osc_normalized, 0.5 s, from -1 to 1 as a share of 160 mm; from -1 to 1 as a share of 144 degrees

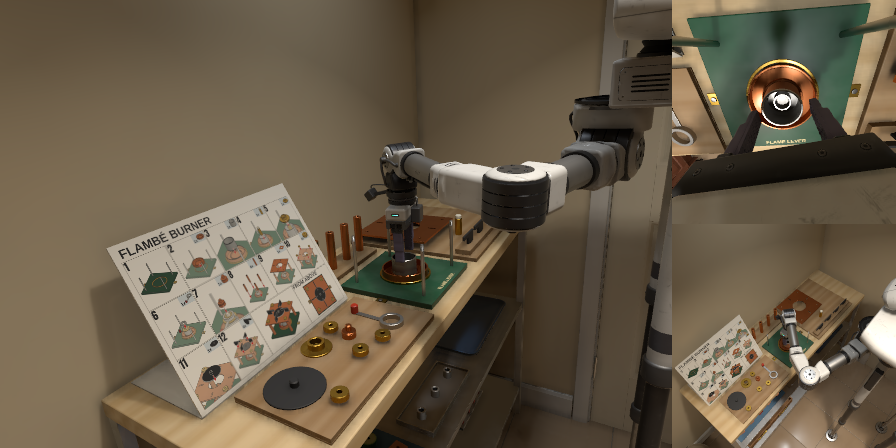R 630 139 74, 0 0 -100, 17 -99 0, 68. Base. Camera 176 1033 482, 56 -77 -31, -82 -56 -10

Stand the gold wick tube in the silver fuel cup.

[-0.039, -0.570, 0.285, -0.001, 0.001, 0.011, 0.26, 0.000, 0.000, 0.000]
